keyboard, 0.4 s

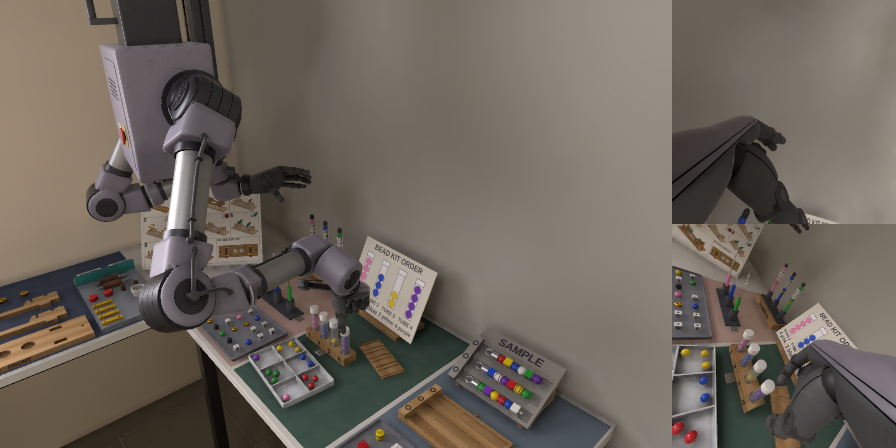R 1 656 917, 0 100 0, 21 0 98, 24, tips 15 19 125, 23 74 126, 5 43 74, -11 40 66, -27 38 60. L -137 456 1302, 79 22 -58, -61 37 -70, 96, tips 15 12 123, 26 -105 124, 5 -106 125, -16 -106 121, -40 -102 103. Base. Camera 1560, -1 41 91, 100 3 0

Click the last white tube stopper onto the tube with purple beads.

R> a1 r15 s48 e9
